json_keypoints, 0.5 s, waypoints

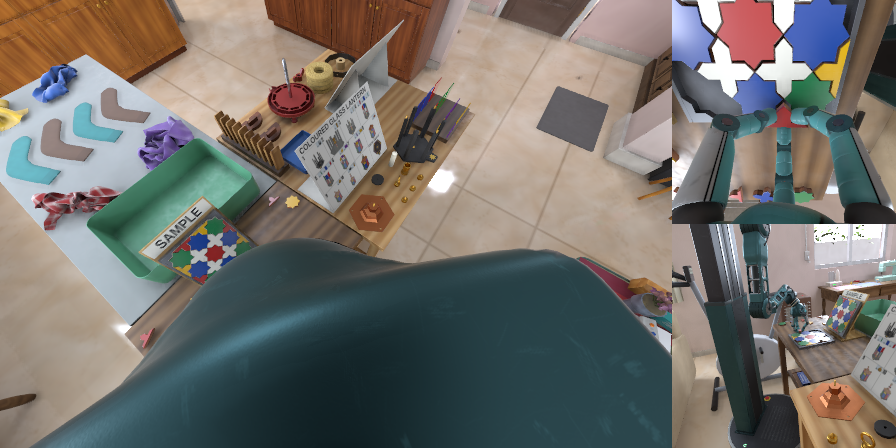R 192 213 39, 0 0 -100, -100 0 0, 14, tips 0 -18 152, 15 9 151, -10 6 152. Base. Camera 84 -24 820, 37 -16 -91, -40 -92 0
{"arm": {"points": [191.8, 212.3, 159.5, 209.6, 212.6, 39.5, 175.2, 212.5, 39.4], "thumb": [0.0, -17.7, 151.7], "index": [15.0, 8.7, 151.3], "middle": [-10.0, 5.7, 152.2]}, "base": [0.0, 0.0, 0.000]}

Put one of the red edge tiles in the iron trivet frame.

{"arm": {"points": [191.8, 212.1, 156.7, 210.8, 212.5, 36.7, 173.9, 212.4, 36.6], "thumb": [0.0, -18.7, 151.7], "index": [16.3, 9.8, 151.4], "middle": [-11.3, 7.0, 152.2]}}
